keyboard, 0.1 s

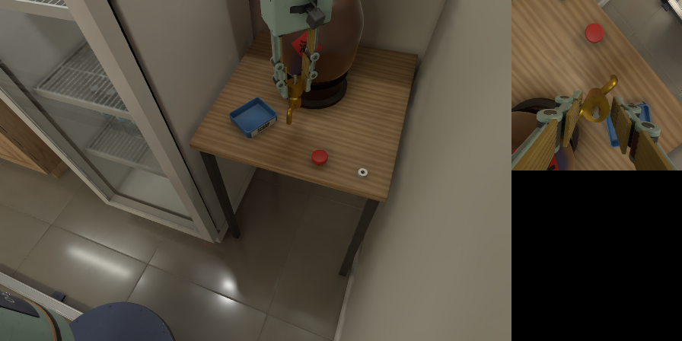R 43 540 614, 0 100 0, -95 0 -31, 45. Base. Camera 720, -8 83 56, 100 9 0

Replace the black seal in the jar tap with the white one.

> e9
